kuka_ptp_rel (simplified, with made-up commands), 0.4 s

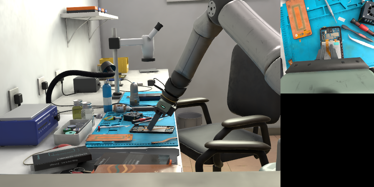R joints 65 50 -1 85 50 37 84, 404 -564 825, 53 -8 -84, -15 -99 0, 18. Torso joints 476. Camera 344 693 1195, 8 -98 -19, -100 -7 -4

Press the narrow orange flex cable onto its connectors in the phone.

PTP_REL {A1 0.89, A2 -0.63, A3 0.16, A4 0.19, A5 0.16, A6 0.67, A7 -0.62}
